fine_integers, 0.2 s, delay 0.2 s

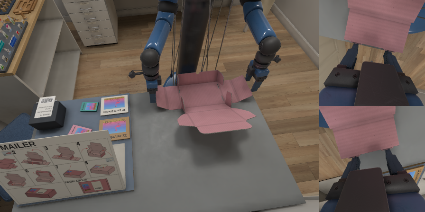R 363 -325 49, 14 -3 -99, 99 -1 14, 68. L 368 195 47, 14 3 -99, -99 2 -14, 67. Base. Camera 848 -333 761, -50 4 -86, 13 99 -2
36293,-32494,4899,21451,21216,1134,6777,36787,19477,4722,-21202,21479,-1074,6749,0,0,0

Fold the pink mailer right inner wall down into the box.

36191,-28388,10469,21550,21211,1237,6792,36772,15397,10409,-21216,21464,-1173,6756,-2,-6,-1
